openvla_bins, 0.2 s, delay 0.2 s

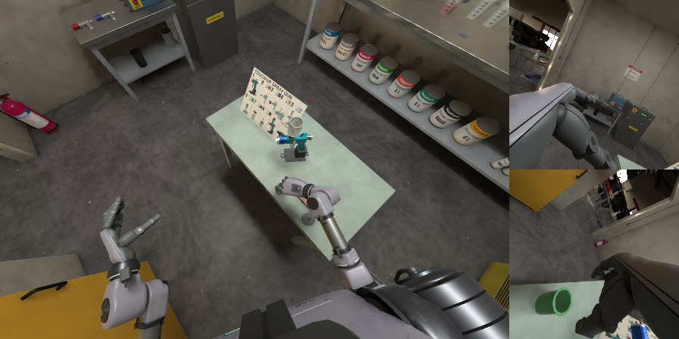R 153 81 821, -5 -13 99, -99 -11 -7, 52, tips 15 1 124, 25 91 126, 5 44 74, -11 40 66, -27 38 59. L -341 119 497, 25 -71 66, 91 40 8, 96, tips 15 12 123, 26 -105 124, 5 -106 125, -16 -106 122, -40 -102 103. Base. Head -18 69. Camera 958, 0 -36 -93

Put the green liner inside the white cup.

127 130 135 133 126 124 138 128 128 128 128 128 128 128 128 128 128 128 128 128 128 128 128 128 128 128 128 128 255 128 128 128 128 128 128 128 128 128 128 128 128 128 128 128 128 128 128 128 128
